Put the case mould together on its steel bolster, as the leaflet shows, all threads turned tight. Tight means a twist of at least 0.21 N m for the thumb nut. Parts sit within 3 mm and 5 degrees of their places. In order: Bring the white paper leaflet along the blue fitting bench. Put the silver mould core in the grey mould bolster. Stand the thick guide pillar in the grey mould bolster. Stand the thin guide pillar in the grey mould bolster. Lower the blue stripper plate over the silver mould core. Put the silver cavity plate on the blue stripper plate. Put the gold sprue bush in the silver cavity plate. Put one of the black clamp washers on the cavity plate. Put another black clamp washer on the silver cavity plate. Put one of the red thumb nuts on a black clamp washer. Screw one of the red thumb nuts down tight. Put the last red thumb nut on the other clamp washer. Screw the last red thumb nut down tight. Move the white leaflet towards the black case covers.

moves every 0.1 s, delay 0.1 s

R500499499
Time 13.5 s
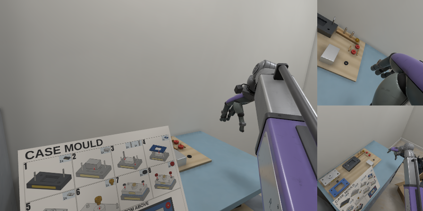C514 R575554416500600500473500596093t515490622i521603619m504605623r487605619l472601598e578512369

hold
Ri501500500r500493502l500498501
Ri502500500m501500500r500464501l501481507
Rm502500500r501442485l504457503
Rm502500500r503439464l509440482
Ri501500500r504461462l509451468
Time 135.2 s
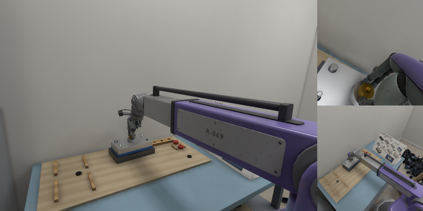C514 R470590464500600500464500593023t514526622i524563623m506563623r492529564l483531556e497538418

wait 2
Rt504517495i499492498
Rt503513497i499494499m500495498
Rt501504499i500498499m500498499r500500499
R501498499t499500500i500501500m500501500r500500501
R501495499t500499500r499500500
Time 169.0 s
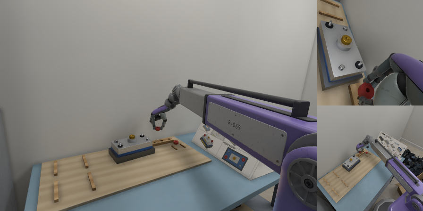C514 R500585482501600500403501522023t515526622i524564623m506564623r492528564l483531557e533534454

R459501499500475501500
R472504499500481500500
R485504500500488500500
R494502499
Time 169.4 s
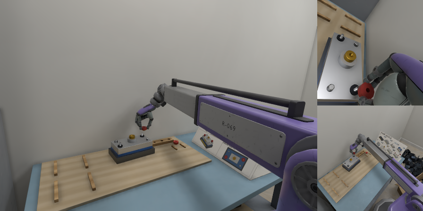C514 R483585482501600500401501486023t515526622i524564623m506564623r492528564l483531557e517534465

hold
hold
hold
hold
hold
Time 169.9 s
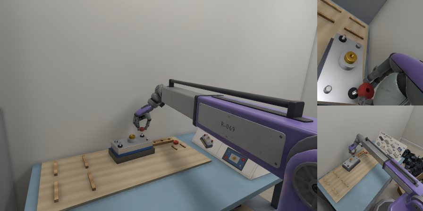C514 R481586482501600500402501482023t515526622i524564623m506564623r492528564l483531557e515535466

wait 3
R502498499
R502499497
R502499495
R502499495
R502499495
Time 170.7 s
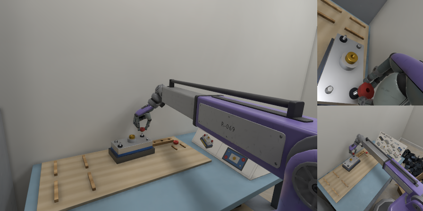C514 R481586481501600501402501482023t515526622i524564623m506564623r492528564l483531557e516535465

R502499495
R502500496
R502502498
R501504499t503522493
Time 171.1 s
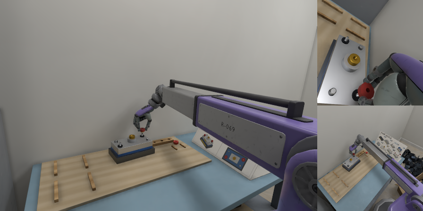C514 R482587479501600501402501482023t515526622i524564623m506564623r492528564l483531557e516535463

R501505499
R501505499
R501504499
R501505499
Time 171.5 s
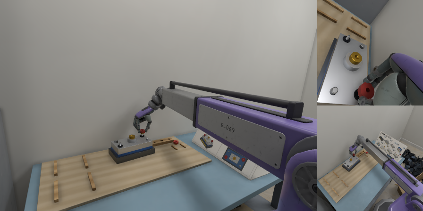C514 R482589479501600501402501482023t515526622i524564623m506564623r492528564l483531557e516537463

R501505499
R501503499
R502500499
R502498499
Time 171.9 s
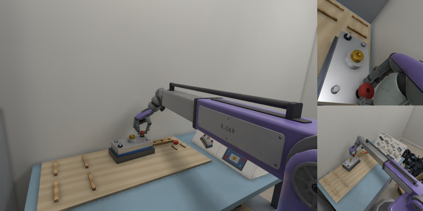C514 R482591479501600500402501482023t515526622i524564623m506564623r492528564l483531557e516539464

hold
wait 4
R502500499500509500500
R501500499500521501500
R501500499500536501500
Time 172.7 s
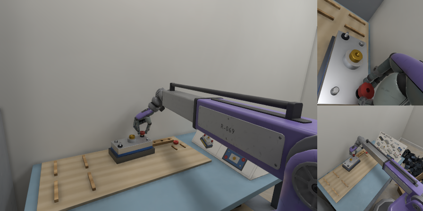C514 R482591479500600500400500491023t514526622i524564623m506564623r492528564l483531557e516539462

R501501500500547500500
R502501499500553500500t505522493
R502500499500555500500
R501500499501555500500
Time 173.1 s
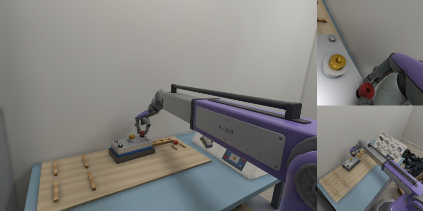C514 R482591479500600499416501555023t514526622i524564623m506564623r492528564l483531557e516539447

R501500499501554499500
R501500499501554499500
R501501499501554499500
R501500499501554499500
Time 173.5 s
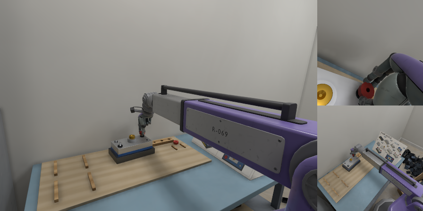C514 R482591480500600499479501598023t515526622i524564623m506564623r492528564l483531557e505539432

R501500499501555499500
R501500499501555499500
R501500499501552499500
R500500499500533499500
